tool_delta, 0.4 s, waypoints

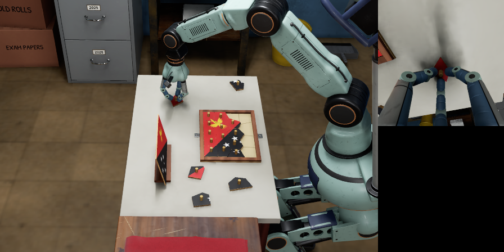R -32 1151 1486, 0 100 0, -68 0 73, 18, tips 0 -17 146, 15 9 146, -15 8 146. Base. Camera 1178, 1 66 75, 100 -1 0

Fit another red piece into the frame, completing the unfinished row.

R500500503500500500495t500504500i497498500m503498500 B500500500
